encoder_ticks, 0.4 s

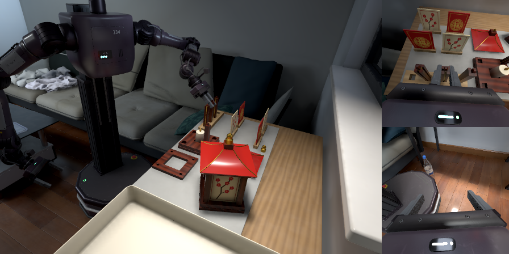R joints -43 48 -29 61 3 53 -166, 102 -365 523, 58 58 -57, 71 -71 0, 110. L joints 41 70 -52 124 -57 -58 -47, 524 302 884, 71 22 -67, 30 -95 0, 18. Torso joints 663. Base. Camera 1162 -515 1338, -60 63 -50, 70 71 5
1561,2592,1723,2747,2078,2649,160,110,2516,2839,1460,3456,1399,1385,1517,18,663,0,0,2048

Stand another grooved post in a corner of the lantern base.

1562,2592,1723,2747,2078,2649,160,110,2540,2823,1493,3466,1292,1396,1587,0,663,0,0,2048
